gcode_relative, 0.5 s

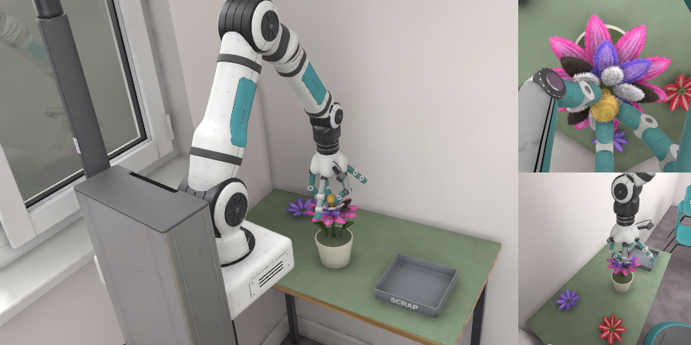R 521 57 218, 0 0 -100, 0 100 0, 22, tips 0 -18 143, 110 -36 132, 11 16 143, -12 16 143, -110 -36 132. Base. Camera -497 -713 1017, 61 63 -48, 66 -74 -12

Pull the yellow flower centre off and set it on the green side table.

G91 G1 X0.0 Y0.0 Z0.0 A0.0 B0.0 C0.0 S25.0
M100 (thumb) 0.0 -0.4 3.9
M100 (index) 2.7 -0.8 -2.6
M100 (middle) -0.5 -0.2 3.5
M100 (ring) 0.5 -0.3 3.5
M100 (little) -2.7 -0.8 -2.6
